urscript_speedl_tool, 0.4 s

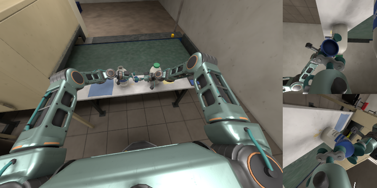R -20 608 556, -85 47 25, -51 -62 -59, 0. L -50 557 533, 92 34 19, -12 -22 97, 40. Camera 726, 0 83 55, 100 0 0

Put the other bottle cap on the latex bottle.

speedl(in_tool([0.001, 0.000, -0.006, 0.00, 0.00, 0.00]), a=5) # right
rq_move(255) # right
speedl(in_tool([0.003, 0.003, -0.002, -0.06, -0.01, 0.00]), a=5) # left
rq_move(0) # left
